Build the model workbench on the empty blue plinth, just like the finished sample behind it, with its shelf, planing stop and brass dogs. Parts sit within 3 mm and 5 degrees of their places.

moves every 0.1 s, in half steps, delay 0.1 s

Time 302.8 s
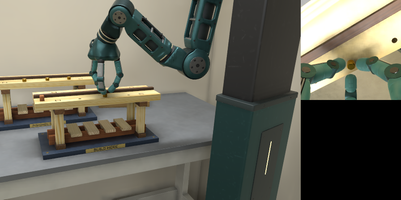C518 R468560473502600500580499441021t500481653i516509652m484509652e533539475

R473488597500532500500
R467496617503540501500
R466502629503544501500
R471508631501544502500
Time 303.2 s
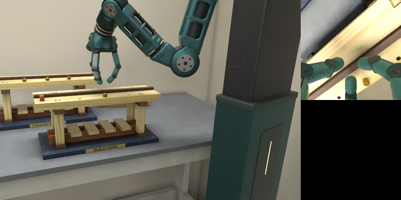C518 R462558494502600500564499423026t500479653i519511652m482511652e525538479

R486518633501544502500
R500528631503542501500
R514536628503542501500
R522544627503542501500
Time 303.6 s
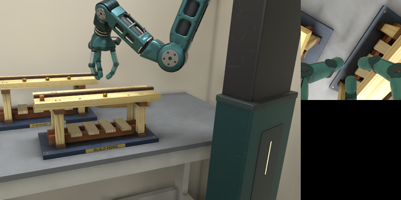C518 R460563524501600499533499406026t500479653i519511652m482511652e520536487

R530548623503540501500
R535554621503538501500
R540556616503538501500
R543558615503538501500
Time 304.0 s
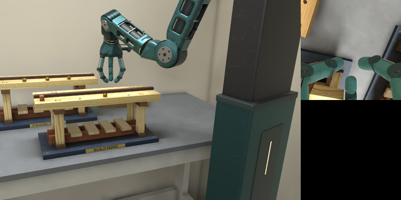C518 R466573547501600499509499400026t500479653i519511652m482511652e520534495

R546560611503536501500
R549562607503534501500
R547558599503532501500
R542552589503528501500
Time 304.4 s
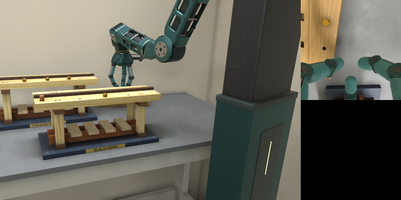C518 R476585569500600499484499401026t500479653i519511652m482511652e519531506

R532538567502520499500
R520526542502514499500
R509512518
R504504505
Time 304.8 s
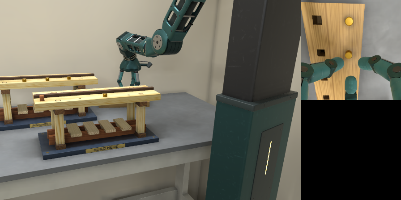C518 R482592582500600499470499405026t500479653i519511652m482511652e517527513

R500500500
hold
R498504501
R497518499
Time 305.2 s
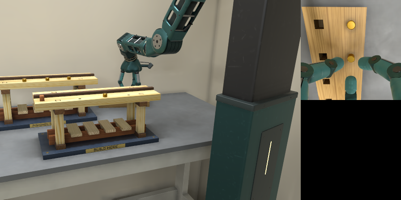C518 R483592582500600499470500405026t500479653i519511652m482511652e517527513

R499532498
R501540497
R500538500t500503500i498499500m502499500
R500524500t500506500i496498500m504498500
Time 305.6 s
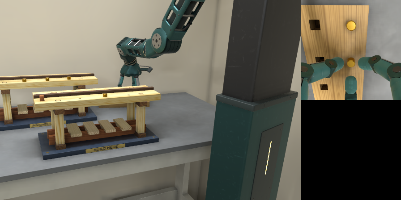C518 R482599582500600499470499405026t500479653i519511652m482511652e516526515

hold
Rt500505500i496497500m504498500
Rt500506500i496497500m504498500
Ri496497500m504498500
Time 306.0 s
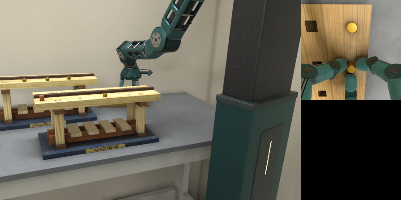C518 R482601582500600500470500405015t500485653i514508653m486508652e516526515

Rt500506500i495497500m504498500
Rt500500499i500500499m504498500
Rt500504498i496498498m503498499
Rt500508496i491495495m507496496
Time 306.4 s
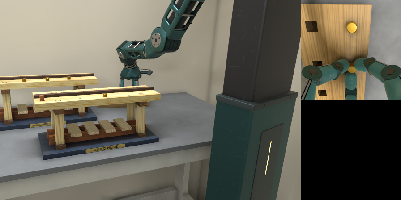C518 R482601582500600500470500405011t500487653i513508653m488507653e516526515

Rt500511495i486492493m511494493
Rt500511494i486492492m512493492
hold
Rm511494493
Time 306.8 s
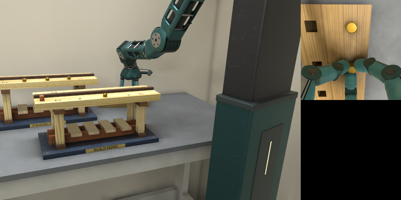C518 R482601582500600500470500405008t500489652i512507652m489506652e516526515

Rt500510495
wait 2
R500498500
R500494500
R500490500
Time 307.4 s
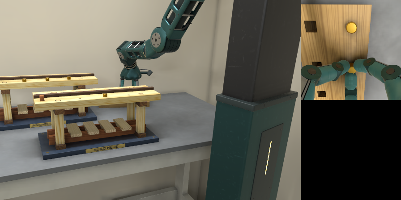C518 R482600582500600499470500405008t500489652i512507652m489506652e516526515

R500486500
R500482500
R500478500
R500468500
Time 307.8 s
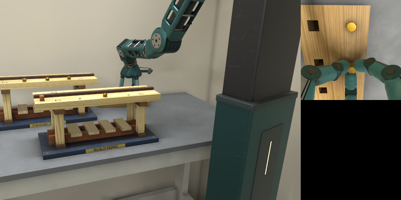C518 R482598582500600500470500405008t500489652i512507652m489506652e517527514

R500456500
R500430500
R497408495
R493396477500494500500
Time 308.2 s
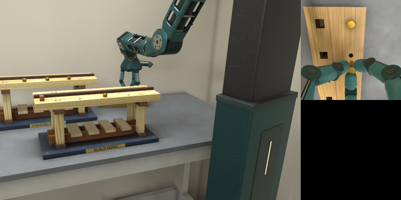C518 R482586582500600500470500405008t500489652i512507652m489506652e518528512

R486400451500484500500
R478420420499476498500
R471442396499470498500
R469464382497464499500
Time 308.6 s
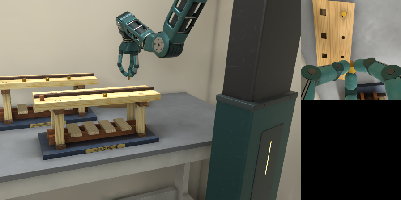C518 R479567570500600501482501402008t500489652i512507652m489506652e519531504

R467478379497462499500
R466486377497462499500
R466488377497462499500
R465488375497462499500
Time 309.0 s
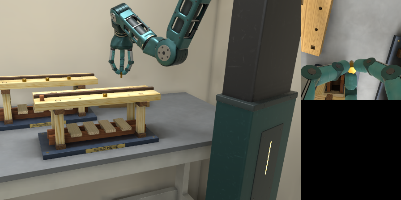C518 R472562545500600500509500400008t500489652i512507652m489506652e522536492

R465488375498462501500
R465488375496460502500
R465488375496462500500
R463488376497462499500
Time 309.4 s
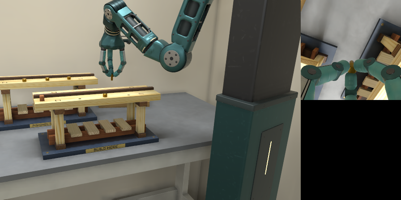C518 R465559519500600500536500407008t500489652i512507652m489506652e524537484

R463488376498462501500
R465488375498462501500
R465488375498462501500
R465488375497462499500
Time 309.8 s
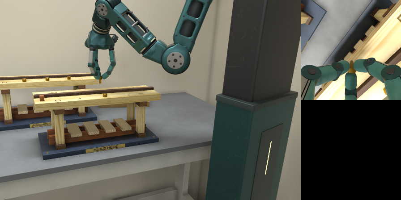C518 R458557493500600500559500419008t500489652i512507652m489506652e522537477

R465488379496462500500
R469490393496468502500
R474494413498474501500
R483508441498482501500
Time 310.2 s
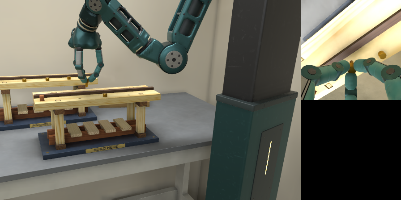C518 R451554470500600499577499436008t500489652i512507652m489506652e516535470

R492522469498490501500
R498528487
R498524496
R500514500
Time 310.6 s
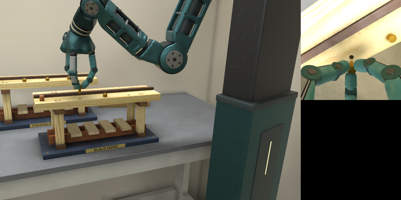C518 R450558464500600499581499441008t500489652i512507652m489506652e518535470

R500506500
hold
hold
hold
R501504502503498501500
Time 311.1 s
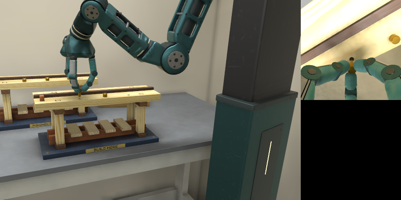C518 R449560463500600498581499441008t500489652i512507652m489506652e518536470

R500508500505498502500
R500508500504498500500
R500504500
hold
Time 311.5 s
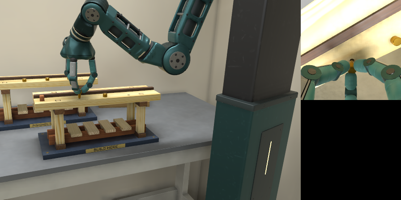C518 R449561464500600501582501442008t500489652i512507652m489506652e519536470

R500504500
R500506500
R500506500
R500506500
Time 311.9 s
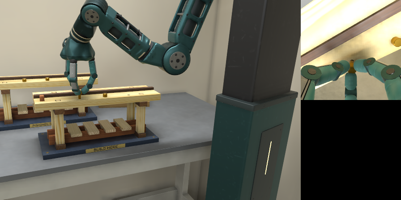C518 R449562464500600501582500442008t500489652i512507652m489506652e519536470

R500510500
R500512500
R500510500
R500508500
